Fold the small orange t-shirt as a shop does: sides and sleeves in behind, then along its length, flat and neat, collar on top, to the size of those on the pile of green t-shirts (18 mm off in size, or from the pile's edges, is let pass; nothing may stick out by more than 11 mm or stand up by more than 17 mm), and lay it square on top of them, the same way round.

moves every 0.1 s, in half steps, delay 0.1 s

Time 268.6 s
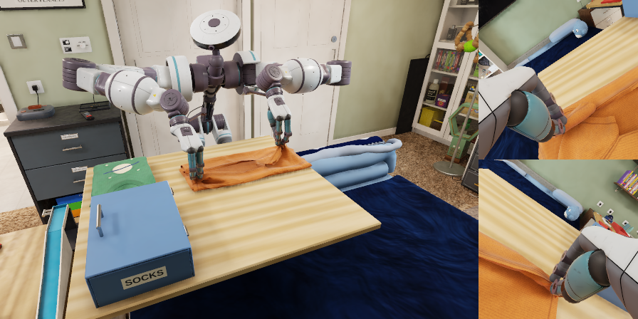C527 R456625464506599486536485408000t521548654i530564655m505559654e337556541 L530615506505599486464515592000t520450653i529439654m506439654e609574608

R496512510498500498500 L489534526
R496510508 L491534524498500500500e504512506
R498510508498500500500 L491532522
R498510506 L493530520
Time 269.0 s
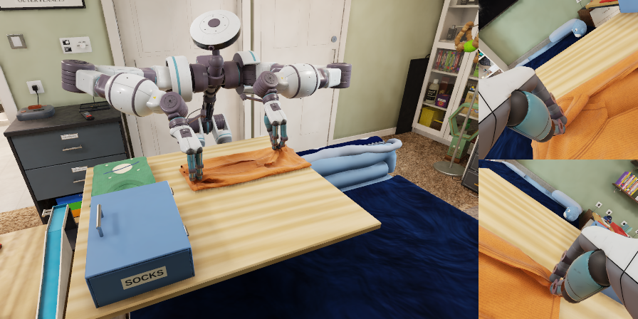C527 R455627466506599485536483408000t521548654i530564655m505559654e335557541 L528622511506599484464517592000t520450653i529439654m506439654e610577609

R498506504498500500500 L495522514500500500500
R498504502 L498516508
hold
hold
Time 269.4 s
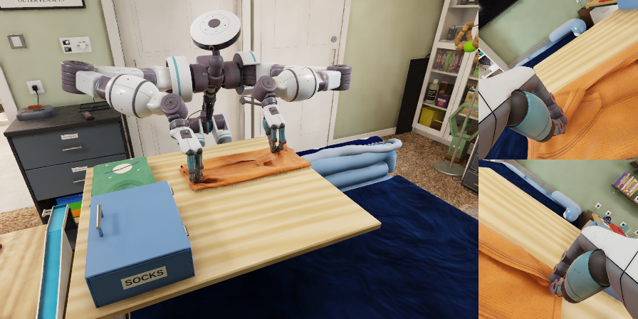C527 R455628467507598483536482408000t521548654i530564655m505559654e335558542 L527626514506599484464517592000t520450653i529439654m506439654e611580610

R500500500
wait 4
R498500502 L498502504498500500500
R496502504 L498502506
R496502508 L498504510
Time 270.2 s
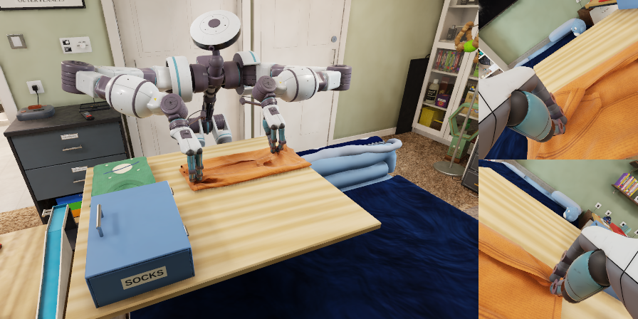C527 R455628467507598483536482408000t521548654i530564655m505559654e335558542 L527626514506598484464517592000t520450653i529439654m506439654e611580611

R496502508 L496502510
R494502510 L495504512500498498500
R494502510 L495504512
R494502510 L493504514
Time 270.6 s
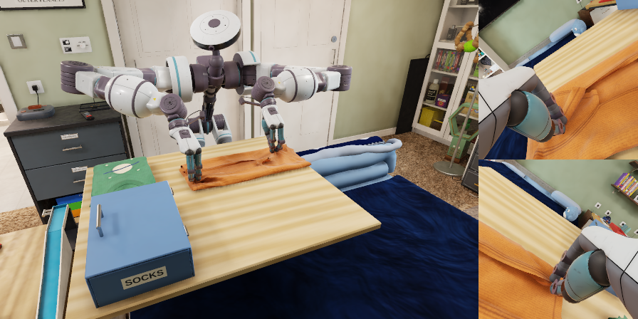C527 R454629468506598483536482408000t521548654i530564655m505559654e333559543 L526627516506598483463518591000t520450653i529439654m506440654e611580611

R496502508 L495502512
R496502506 L498504510e504494504
R496502506 L498504508
hold
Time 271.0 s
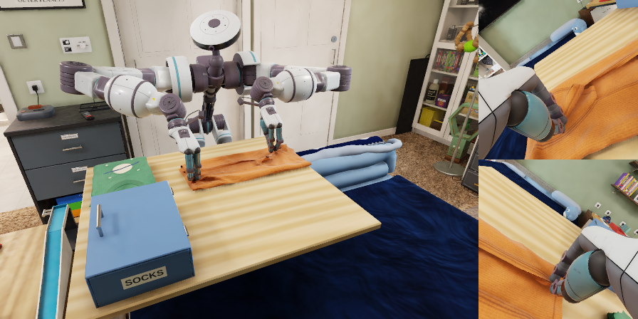C527 R452629470507598483536482408000t521548654i530564655m505559654e332559544 L525627518507598483463518591000t519449653i529439654m506441653e611580611

hold
hold
hold
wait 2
R500502502504498500500 L498500502502500500500
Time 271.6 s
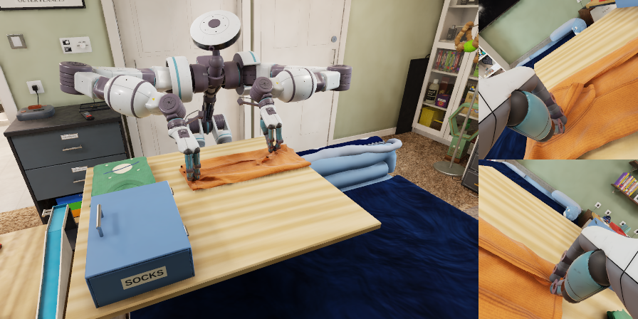C527 R452629470506598483536482408000t521548654i530564655m505559654e331560544 L525628519507598483463518591000t519449653i529439654m506441653e611580611

R498502504506498502500 L498500504504500502500
R498500504506500502500 L498500504508500504500
R498500506508500502500 L498500506508500504500
R498500508508500502500 L498500506508502502500
